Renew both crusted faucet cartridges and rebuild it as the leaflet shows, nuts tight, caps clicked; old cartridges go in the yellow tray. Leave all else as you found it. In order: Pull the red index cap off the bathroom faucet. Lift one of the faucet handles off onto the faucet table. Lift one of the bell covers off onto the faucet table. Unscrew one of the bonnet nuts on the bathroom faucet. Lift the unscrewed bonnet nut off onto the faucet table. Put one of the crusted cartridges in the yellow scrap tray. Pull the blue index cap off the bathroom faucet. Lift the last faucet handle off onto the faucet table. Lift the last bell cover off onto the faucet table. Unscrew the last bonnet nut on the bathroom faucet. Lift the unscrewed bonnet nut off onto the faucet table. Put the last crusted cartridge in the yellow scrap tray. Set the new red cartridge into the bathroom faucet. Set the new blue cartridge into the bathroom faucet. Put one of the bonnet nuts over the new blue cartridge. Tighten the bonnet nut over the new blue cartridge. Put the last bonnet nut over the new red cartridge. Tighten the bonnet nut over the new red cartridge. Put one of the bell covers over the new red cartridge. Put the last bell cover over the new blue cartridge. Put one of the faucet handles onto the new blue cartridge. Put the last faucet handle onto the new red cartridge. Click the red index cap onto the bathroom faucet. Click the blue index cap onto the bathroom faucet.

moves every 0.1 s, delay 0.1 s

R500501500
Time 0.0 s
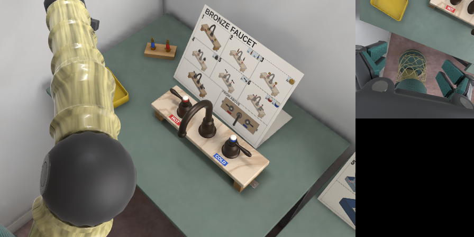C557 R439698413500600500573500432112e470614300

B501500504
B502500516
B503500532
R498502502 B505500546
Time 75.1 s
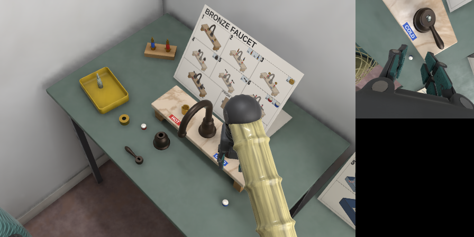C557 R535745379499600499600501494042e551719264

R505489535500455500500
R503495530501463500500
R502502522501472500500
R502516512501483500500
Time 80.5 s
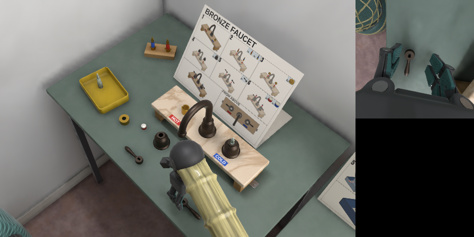C557 R503773365500600500583500556064e548735255

R526466526500533500500
R526466527500534500500
R527466527500533500500
R527466526500533499500
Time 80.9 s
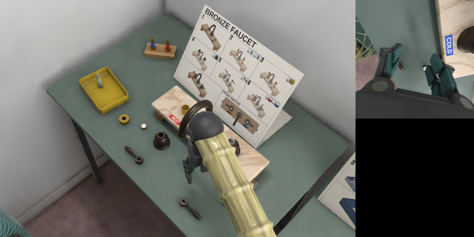C557 R515758376499600500599501510064e551722263

R527469527500535499500
R529472529501536499500
R529480528501535499500
R526491526500533500500e500481519
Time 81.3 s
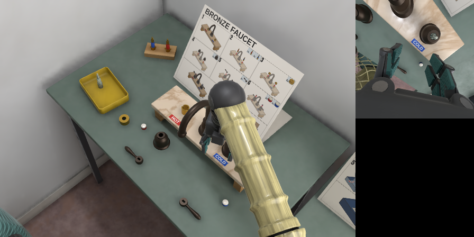C557 R530743390500600500588500453064e551705274

R520506520500525500500e500490514
R512523512500514499500
R505533504501506499500
R500538501
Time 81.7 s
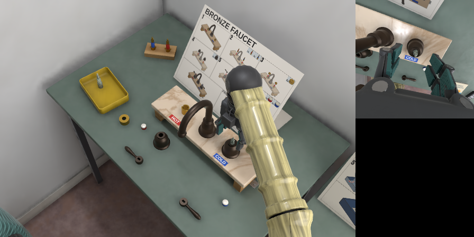C557 R537745397499600499569500428064e551702279

R499535500
R499525500
R499513500
R499505499
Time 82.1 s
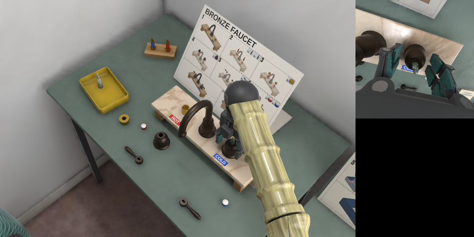C557 R537760397500600500568500427064e552706278

hold
hold
hold
R499500500500501500460
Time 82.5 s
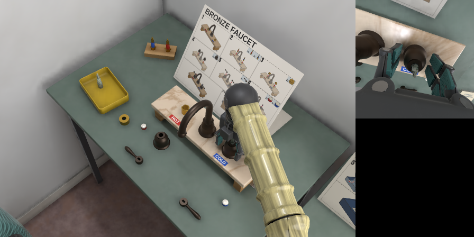C557 R537760397500600500568500427064e552707278

R499500500500501500460
R499501500500500500460
R499501500500500500460
R499501500500500500490
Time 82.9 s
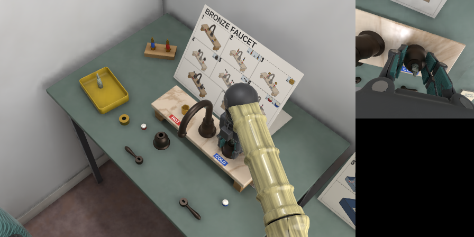C557 R537760397500600500568500427043e552706278

R499501500500500500490
R499497500500500500490
R499490500
R500477500
R499464500
R499456500
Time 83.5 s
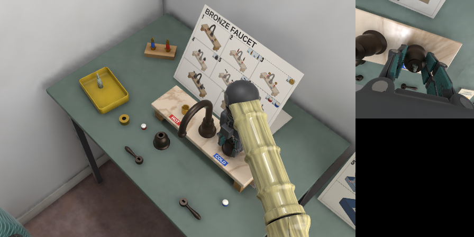C557 R537755397499600500568500427043e552705278

R499453501e498485506
R496462498
R493479494
R486496486
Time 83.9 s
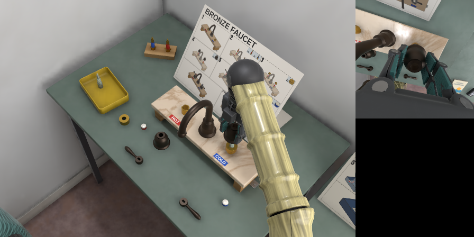C557 R536735396500600500568500427043e551700278

R477511478
R474524474
R475535476
R478543479
